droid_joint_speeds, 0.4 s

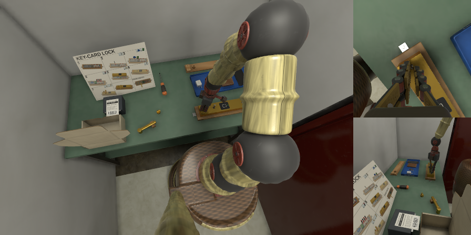R joints 9 5 45 111 1 19 -72, 421 -58 81, 0 1 -100, 88 -47 0, 7. Torso joints 322. Base. Camera 34 181 939, 38 -7 -92, -17 -99 0

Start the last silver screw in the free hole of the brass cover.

[0.00, 0.01, 0.00, -0.01, 0.00, -0.01, 0.00, 1.00, 0.000, 0.000, 0.000, 0.000]
